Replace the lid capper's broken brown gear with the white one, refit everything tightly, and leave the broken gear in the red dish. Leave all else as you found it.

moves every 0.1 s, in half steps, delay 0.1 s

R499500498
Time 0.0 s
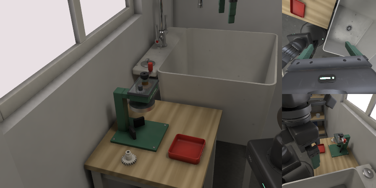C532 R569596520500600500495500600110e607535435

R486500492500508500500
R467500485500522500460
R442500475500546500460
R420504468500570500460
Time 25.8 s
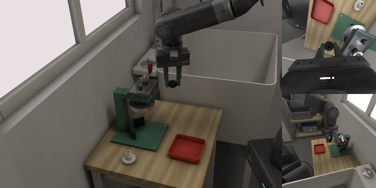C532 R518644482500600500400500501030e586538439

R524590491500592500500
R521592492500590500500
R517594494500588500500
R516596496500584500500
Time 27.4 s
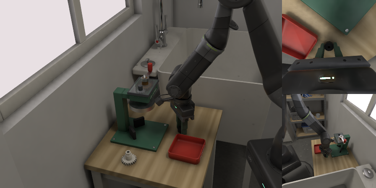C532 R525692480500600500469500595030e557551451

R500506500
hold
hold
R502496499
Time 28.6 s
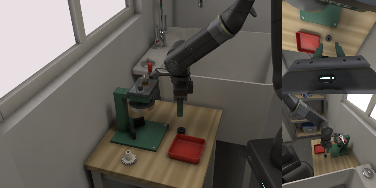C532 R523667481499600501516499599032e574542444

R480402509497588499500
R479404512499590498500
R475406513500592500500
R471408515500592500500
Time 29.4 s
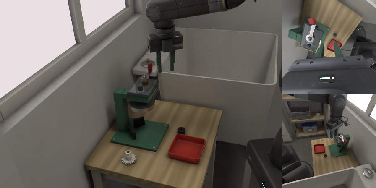C532 R510627488500600500600500508032e585539440

R434472535500560500500
R439504531500546500500
R461526521501528502500
R482534509501516502500
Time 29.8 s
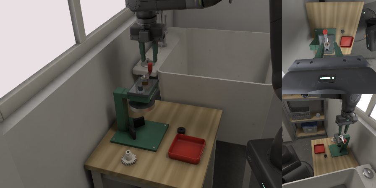C532 R497623495501600500595499468032e574543445

R496522501
hold
hold
hold
R502514499492498503500
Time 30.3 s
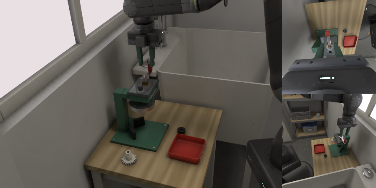C532 R496627496500600500593500464032e570544447

R503530501487494505500
R503538501487494505500
R502538499
R501536497496500501500
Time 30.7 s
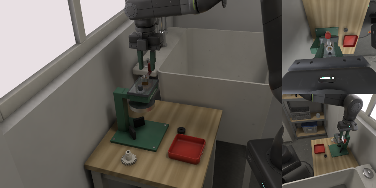C532 R496633496498600493594500466032e569545449

R500530496
R501514497
hold
R504498499
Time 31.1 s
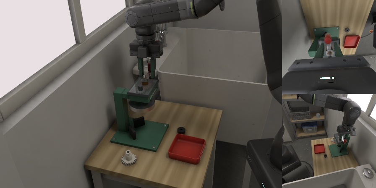C532 R495639496497600491594500466032e567546450

R503498497501500502468
hold
hold
hold
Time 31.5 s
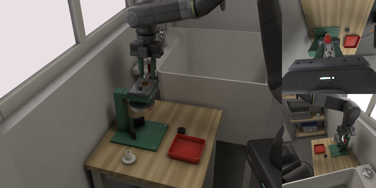C532 R496639496497600492594500466031e567546450

R502498499
hold
R502496499506500498500
R502488499515500494500
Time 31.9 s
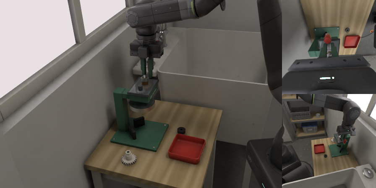C532 R496639496497600492594500466013e567546450

R502474499517500494500
R501454497
R511444496
R530448489
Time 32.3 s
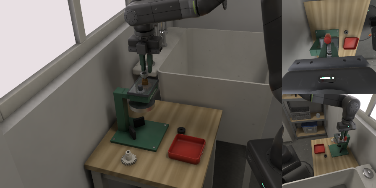C532 R496632496500600500594500466013e569545447

R553468483
R576498474
R583528472
R581550472
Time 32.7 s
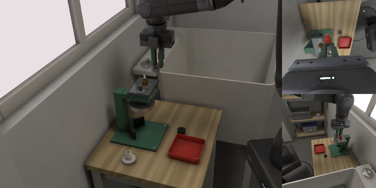C532 R508629492499600500594501467013e579541443

R573566478500502500500
R565576480
R559582480
R554584480500502500500
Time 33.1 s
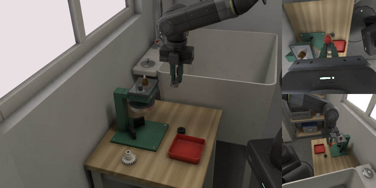C532 R523644488499600500594501466013e587538440

R549586482
R546588485
R542590487
R540592487500502500500
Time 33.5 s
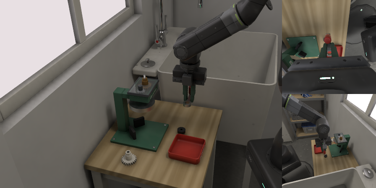C532 R533663484499600500594501465013e585539442

R536592487
R532592488
R524582491
R515564494
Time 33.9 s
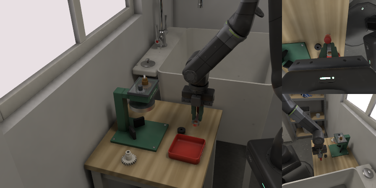C532 R541683482500600500593500464013e574543448

R508540497
R504516499
hold
hold
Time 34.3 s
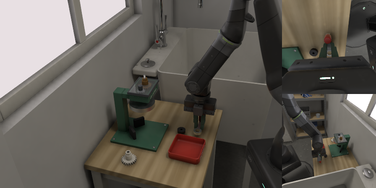C532 R542691482500600500593500464013e566547452

hold
hold
R497500499
hold
hold
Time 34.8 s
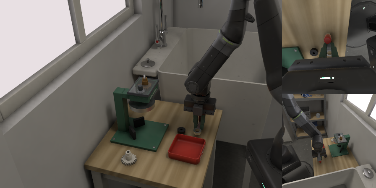C532 R542691482500600500593500464013e566547452

hold
R502508499
R502518499
R502518499
R502512499499500498514
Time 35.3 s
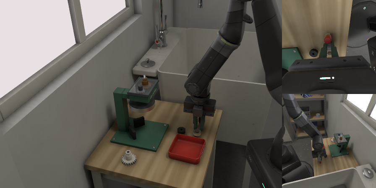C532 R542693482499600500593501464013e563548453

hold
hold
R501500497
R501498497
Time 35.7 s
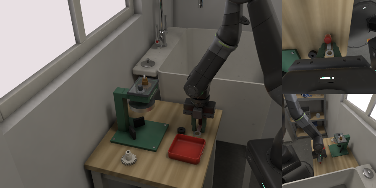C532 R542694482500600500593500464027e562550454

R502486499
R500468500
R489440500
R480418497501500502505
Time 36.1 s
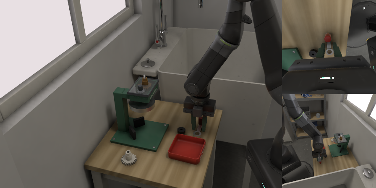C532 R542692482500600500593500464027e565548452

R471404496
R465400498
R459400498
R456402497
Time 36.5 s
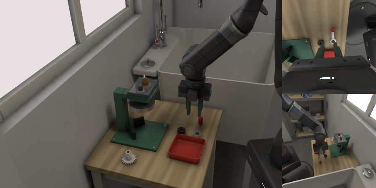C532 R536672481499600500593501464032e580541444

R452404496
R448406498
R444408497
R441410496
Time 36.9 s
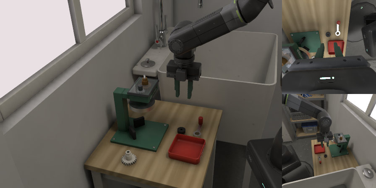C532 R525651481500600500593500464032e588538439

R435416496
R428422496
R420432495
R413444496
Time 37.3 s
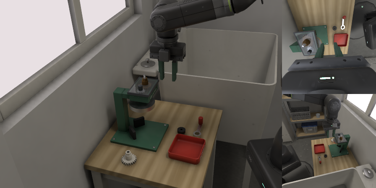C532 R511632480500600500593500464032e586538438

R411472496
R416498497500500500500
R442524498
R473534497
